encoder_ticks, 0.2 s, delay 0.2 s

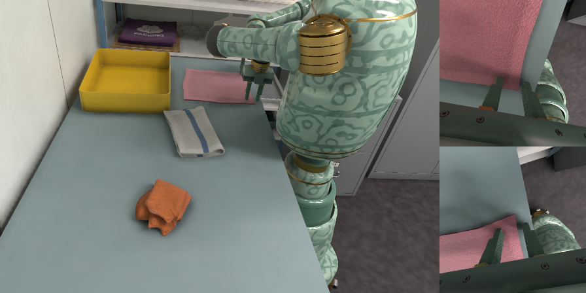R joints 53 75 -72 116 -135 83 84, 379 -371 819, 3 3 -100, -91 -40 -4, 33. L joints 83 -19 -109 88 -134 93 17, 284 -150 825, 4 2 -100, -91 -41 -5, 33. Torso joints 313. Base. Camera 42 994 1431, 23 -77 -60, -92 -36 11
2654,2907,1234,3365,512,2989,3008,33,2995,1834,811,3044,529,3111,2245,33,313,0,0,2048

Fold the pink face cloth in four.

2643,2901,1232,3341,516,2968,3000,33,2977,1827,798,3022,523,3098,2244,33,312,0,0,2048
